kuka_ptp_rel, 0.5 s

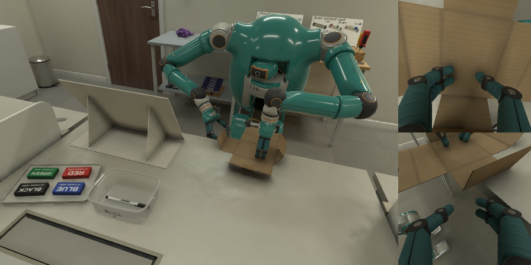R joints 11 62 -30 134 -138 33 -92, 340 -138 728, 42 65 -64, 83 -55 -1, 40, tips 0 -29 146, 12 28 147, -12 28 146. L joints 82 37 -63 104 -110 94 -101, 433 33 769, -2 -2 -100, -100 3 2, 39, tips 0 29 146, 12 -28 146, -12 -27 146. Torso joints 413. Base. Camera 1223 -10 1345, -80 -22 -56, -29 96 4

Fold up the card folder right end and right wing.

R: PTP_REL {A1 7.36, A2 -2.63, A3 -0.71, A4 4.16, A5 0.70, A6 11.43, A7 3.21}
R: GRIP(40.5)
L: PTP_REL {A1 -0.01, A2 -0.02, A3 -0.01, A4 -0.11, A5 0.01, A6 -0.03, A7 -0.09}
L: GRIP(42.1)
L: SET_index({index_x 0.0, index_y -1.3, index_z -0.2})
